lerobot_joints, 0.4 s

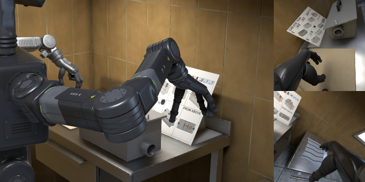R joints 122 77 -102 120 80 -76 44, 426 -333 275, 0 0 -100, 100 0 0, 96, tips 15 -12 123, 21 106 124, 4 106 125, -13 107 122, -28 104 102. L joints 79 92 -83 85 120 -60 -52, 393 535 135, -1 -1 -100, -81 59 0, 42, tips 14 -19 124, 24 -76 125, 6 -75 125, -10 -40 66, -21 -39 60. Torso joints 324. Base. Camera -317 -1337 723, 47 83 -29, 87 -49 1
{"right_j1.pos": 122.2, "right_j2.pos": 77.0, "right_j3.pos": -101.8, "right_j4.pos": 119.9, "right_j5.pos": 79.9, "right_j6.pos": -75.6, "right_j7.pos": 44.2, "right_grip.pos": 100, "right_thumb_x.pos": 15.0, "right_thumb_y.pos": -12.0, "right_thumb_z.pos": 123.1, "right_index_x.pos": 21.1, "right_index_y.pos": 105.6, "right_index_z.pos": 124.2, "right_middle_x.pos": 4.0, "right_middle_y.pos": 106.3, "right_middle_z.pos": 125.3, "right_ring_x.pos": -12.5, "right_ring_y.pos": 106.7, "right_ring_z.pos": 121.6, "right_little_x.pos": -28.1, "right_little_y.pos": 104.4, "right_little_z.pos": 102.2, "left_j1.pos": 78.9, "left_j2.pos": 92.2, "left_j3.pos": -82.6, "left_j4.pos": 84.9, "left_j5.pos": 119.7, "left_j6.pos": -60.3, "left_j7.pos": -52.3, "left_grip.pos": 44, "left_thumb_x.pos": 14.4, "left_thumb_y.pos": -18.7, "left_thumb_z.pos": 124.1, "left_index_x.pos": 24.0, "left_index_y.pos": -75.5, "left_index_z.pos": 124.9, "left_middle_x.pos": 6.4, "left_middle_y.pos": -75.3, "left_middle_z.pos": 125.0, "left_ring_x.pos": -10.1, "left_ring_y.pos": -40.1, "left_ring_z.pos": 65.9, "left_little_x.pos": -21.2, "left_little_y.pos": -38.8, "left_little_z.pos": 59.8, "t1.pos": 323.9, "forward.pos": 0.0, "left.pos": 0.0, "turn_left.pos": 0.0}

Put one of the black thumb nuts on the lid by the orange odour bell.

{"right_j1.pos": 122.4, "right_j2.pos": 77.0, "right_j3.pos": -101.7, "right_j4.pos": 119.8, "right_j5.pos": 80.1, "right_j6.pos": -75.8, "right_j7.pos": 44.2, "right_grip.pos": 100, "right_thumb_x.pos": 14.9, "right_thumb_y.pos": -12.0, "right_thumb_z.pos": 123.1, "right_index_x.pos": 21.1, "right_index_y.pos": 105.6, "right_index_z.pos": 124.3, "right_middle_x.pos": 3.9, "right_middle_y.pos": 106.3, "right_middle_z.pos": 125.3, "right_ring_x.pos": -12.6, "right_ring_y.pos": 106.7, "right_ring_z.pos": 121.6, "right_little_x.pos": -28.2, "right_little_y.pos": 104.3, "right_little_z.pos": 102.2, "left_j1.pos": 79.1, "left_j2.pos": 82.2, "left_j3.pos": -92.6, "left_j4.pos": 54.0, "left_j5.pos": 135.6, "left_j6.pos": -72.4, "left_j7.pos": -88.1, "left_grip.pos": 44, "left_thumb_x.pos": 14.6, "left_thumb_y.pos": -18.4, "left_thumb_z.pos": 124.1, "left_index_x.pos": 23.9, "left_index_y.pos": -75.6, "left_index_z.pos": 124.9, "left_middle_x.pos": 6.3, "left_middle_y.pos": -75.5, "left_middle_z.pos": 124.9, "left_ring_x.pos": -10.1, "left_ring_y.pos": -40.2, "left_ring_z.pos": 65.4, "left_little_x.pos": -21.0, "left_little_y.pos": -38.7, "left_little_z.pos": 59.8, "t1.pos": 322.9, "forward.pos": 0.1, "left.pos": -0.1, "turn_left.pos": 0.0}
